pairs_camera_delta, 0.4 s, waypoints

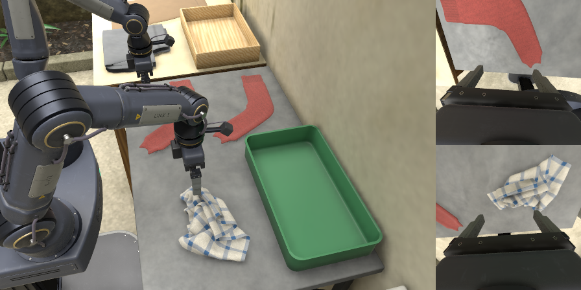R -66 70 960, -1 69 73, 23 71 -67, 110. L -224 -188 1181, -1 69 72, 23 71 -67, 110. Base. Camera 1714, 0 -69 -73

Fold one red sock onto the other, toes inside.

R: position x=+2 y=-4 z=+5 rotation rx=+0.1 ry=+2.1 rz=+2.2 grip=-5 | L: position x=+9 y=-4 z=+4 rotation rx=+0.3 ry=+1.2 rz=-1.1 grip=-6 | base forward=+1 left=+1 turn_left=-0.1
